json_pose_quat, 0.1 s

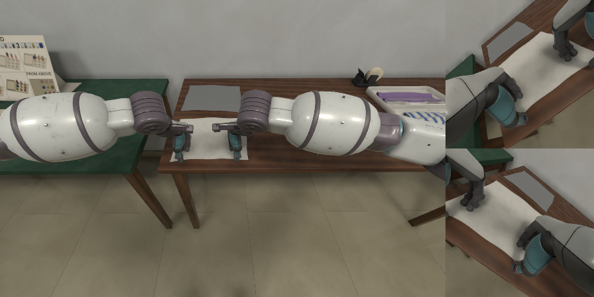R 653 -46 825, -17 -1 -99, 98 12 -17, 38, tips 21 29 153, 30 87 154, 5 88 154. L 649 153 825, -16 2 -99, -98 10 17, 39, tips 22 -28 153, 30 -87 154, 6 -88 154. Base. Head 0 49. Camera 232 0 1321, 66 0 -75, 0 -100 0
{"right": {"position": [0.653, -0.046, 0.825], "rotation": [0.061, -0.662, -0.744, 0.059], "gripper": 0.038, "thumb": [0.021, 0.029, 0.153], "index": [0.030, 0.087, 0.154], "middle": [0.005, 0.088, 0.154]}, "left": {"position": [0.649, 0.153, 0.825], "rotation": [0.056, 0.668, -0.739, -0.061], "gripper": 0.039, "thumb": [0.022, -0.028, 0.153], "index": [0.030, -0.087, 0.154], "middle": [0.006, -0.088, 0.154]}, "base": [0.000, 0.000, 0.000], "head": [0.003, 0.849]}

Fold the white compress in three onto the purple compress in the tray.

{"right": {"position": [0.648, -0.046, 0.822], "rotation": [0.062, -0.662, -0.744, 0.062], "gripper": 0.040, "index": [0.030, 0.089, 0.155]}, "left": {"position": [0.644, 0.153, 0.822], "rotation": [0.058, 0.668, -0.739, -0.065], "index": [0.029, -0.089, 0.155], "middle": [0.006, -0.087, 0.154]}, "head": [0.004, 0.848]}
